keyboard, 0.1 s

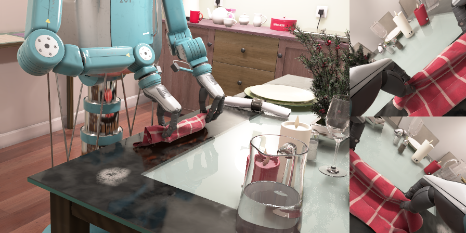R 4 441 1229, -2 100 7, 78 6 -62, 0, tips 16 36 125, 22 50 126, 4 47 125. L 132 442 1390, -8 100 0, -78 -6 62, 0, tips 16 -36 125, 21 -51 126, 4 -48 126. Base. Camera 490, 2 30 95, 100 -6 0

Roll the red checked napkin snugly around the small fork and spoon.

R> d5 r10 s4 i1 j2 L> d5 r10 s4 i1 j2
